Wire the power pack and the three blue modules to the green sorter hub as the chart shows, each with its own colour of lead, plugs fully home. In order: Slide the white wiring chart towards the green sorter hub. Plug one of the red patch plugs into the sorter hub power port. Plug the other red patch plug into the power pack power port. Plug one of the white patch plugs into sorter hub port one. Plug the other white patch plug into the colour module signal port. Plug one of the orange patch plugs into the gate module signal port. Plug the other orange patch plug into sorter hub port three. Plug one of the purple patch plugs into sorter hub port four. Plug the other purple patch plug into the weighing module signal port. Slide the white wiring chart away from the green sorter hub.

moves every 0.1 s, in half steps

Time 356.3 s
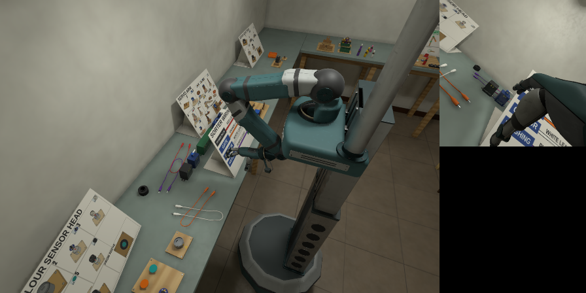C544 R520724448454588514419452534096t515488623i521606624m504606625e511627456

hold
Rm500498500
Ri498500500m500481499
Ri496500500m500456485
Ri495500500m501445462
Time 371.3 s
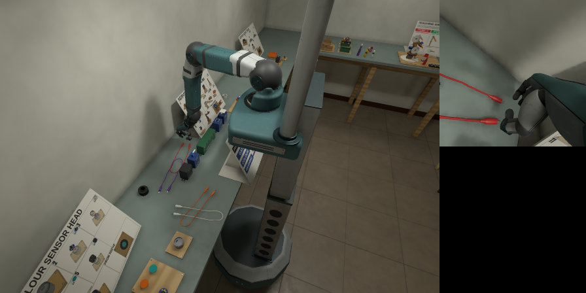C544 R446753524513599500418511556015t517526606i517568607m506544574e476610501

R500500500
hold
hold
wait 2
R492514494505496503500
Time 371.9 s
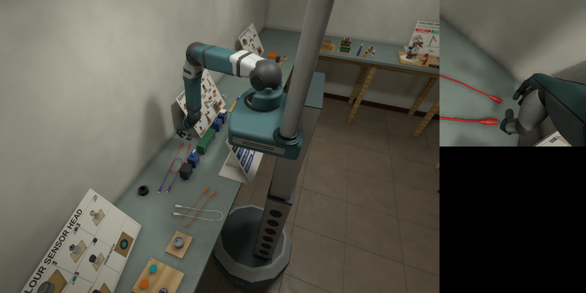C544 R446753524513599500418510556015t517526606i517568607m506544574e476610501

R484528487509492508500
R480540483511492509500
R480544485511492509500
R489540491508494506500
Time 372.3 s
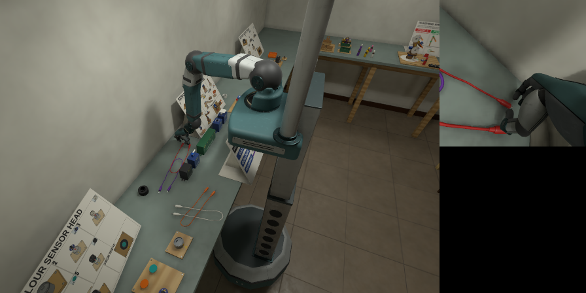C544 R443760521507599508414502552015t517526606i517568607m506544574e475620498

R496532495
R499518498
hold
hold
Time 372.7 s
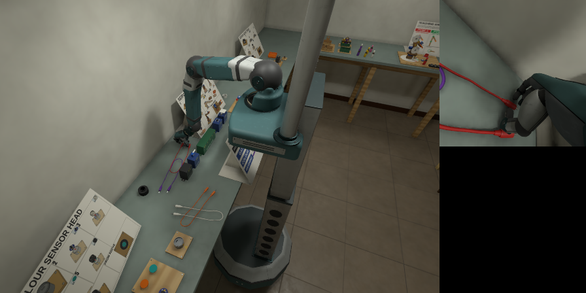C544 R442763521506599509414501551014t518527606i517568607m506544574e475623497

hold
R502512493
Rt499504500i501495500
hold
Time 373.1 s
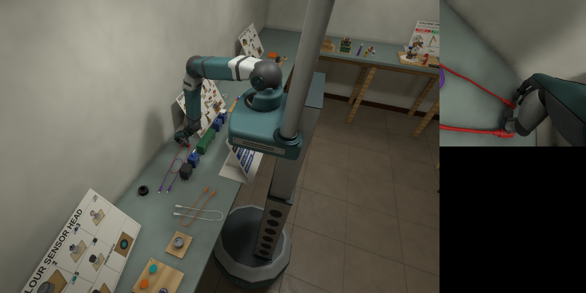C544 R442763521506599509414501551012t519528606i517567608m506544574e475623498

Ri501495500
Rt500502501i500496501
Ri500496501
R500504497500500500500t500502500i500496501
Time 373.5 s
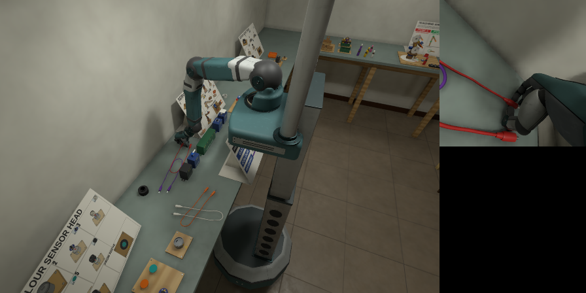C544 R442764521505599509414500551006t518532607i518561607m506544574e475624497

Rt500503500i500496501
R502504499t500503500i500496501
Rt500503500i501496501
Rt501503498i501497498m500500499
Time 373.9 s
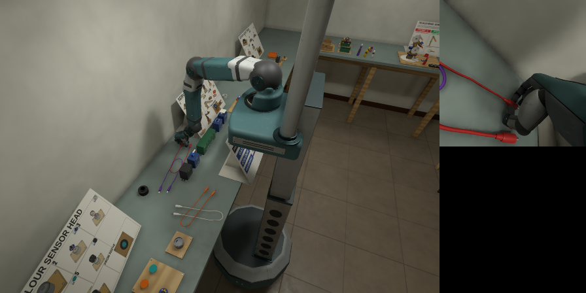C544 R441764521505599510414499551002t518534607i518558608m506544574e475624497

Rt501511493i502489493m500500497
Rt502519488i503483488
Rt502520488i504482488m500500497
Ri504480487m500500497
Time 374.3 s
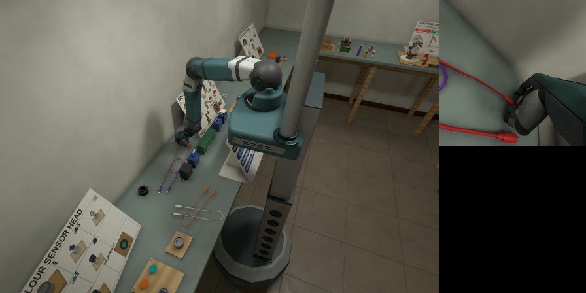C544 R442764521505599509414499551000t518537604i519557606m506544571e475624497

Rm500500497
Rm500500497
Rm500500497
R503500497
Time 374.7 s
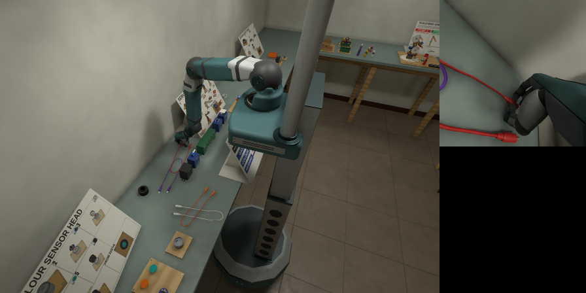C544 R442764521505599509414499551000t518538604i519557607m506544567e475624497

R503482497499500498500m500500497
R501462494496504498500
R498458486487512500500i504480486m500500497
R497470471476522499500
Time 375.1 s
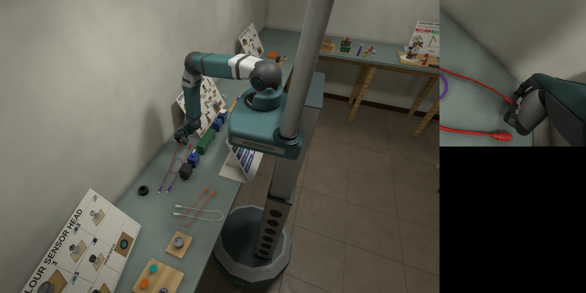C544 R442758519505600505416502554000t518537605i519557607m506544564e474617497

R495482457467532498500
R495490447461540496500
R495494441461544494500
R494492440462546492500
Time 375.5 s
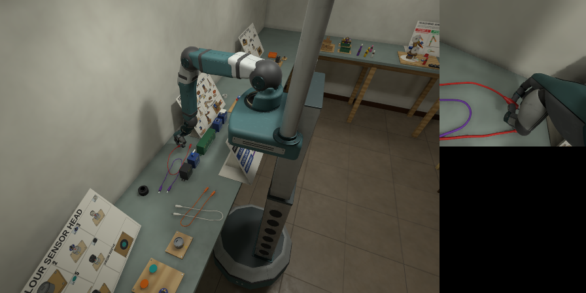C544 R441755507505597477434520572000t518537605i519557607m506544563e471612494

R494490437464546488500
R493490438467544486500
R491488437470544483500
R492488434475544482500
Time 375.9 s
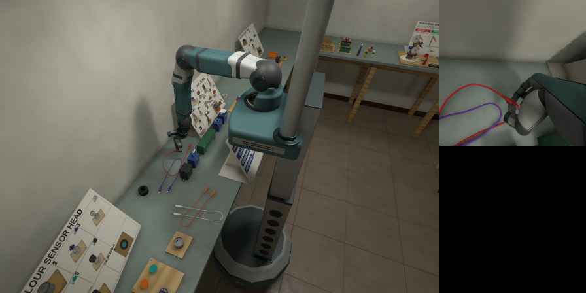C544 R440753493502588453463544582000t518537605i519557607m506544563e467608488

R490486432478544480500
R489484431481542477500
R489482431484540474500
R489480431488540473500t503518490i505480485m500501500
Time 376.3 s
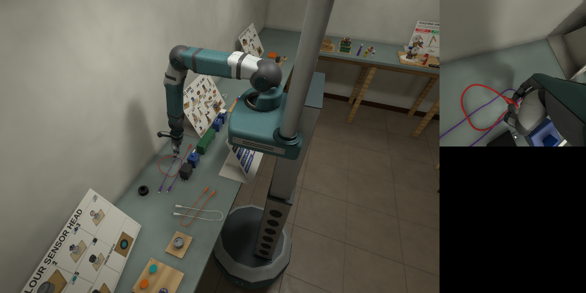C544 R437749478498581441497559581000t518537605i519557607m506544563e462604478

R489480431493540472500
R489482431497538471500
R488482429498536470500
R488480429503534469500
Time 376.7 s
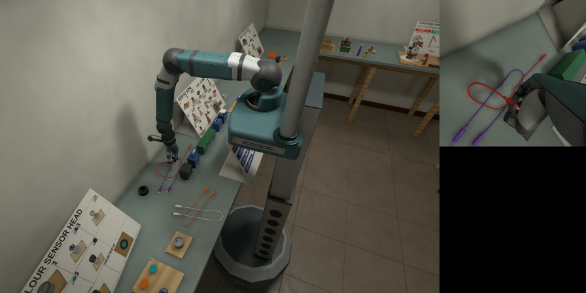C544 R435745463497579439532559574000t518537605i519557607m506545563e458603466

R488478429508534470500
R489480431513534468500
R496486433516534469500
R503494435520534471500
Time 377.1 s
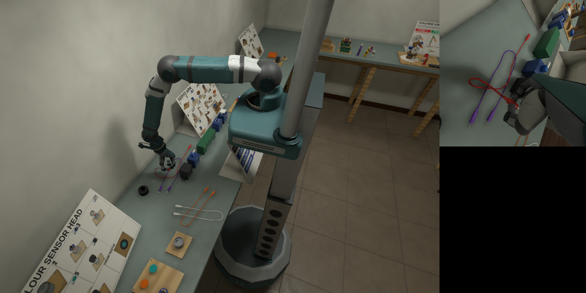C544 R433742448501584446562542567000t518537605i519557607m506545563e456604452

R514508439525534474500
R526522444529534476500
R539536450532534479500
R543544458533532483500t502517491i505480484
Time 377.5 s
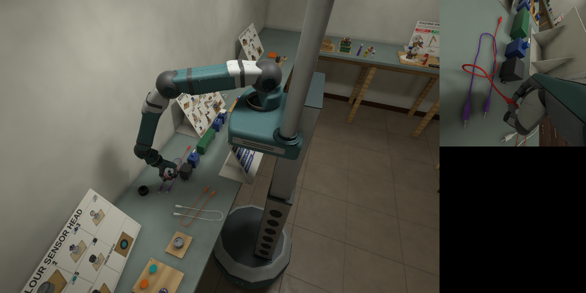C544 R438746435506593464583516554000t518537605i519557607m506545563e456613439

R543546464531526487500
R535544471526520491500
R525544477515510496500
R514542483506500498500
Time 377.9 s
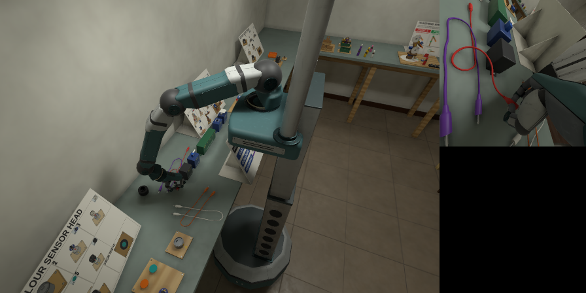C544 R446756429509598482590500543000t518537605i519557607m506545563e459625430

R510534487500496500500
R508524488498496501500
R507518489498496501500
R507516489500496500500
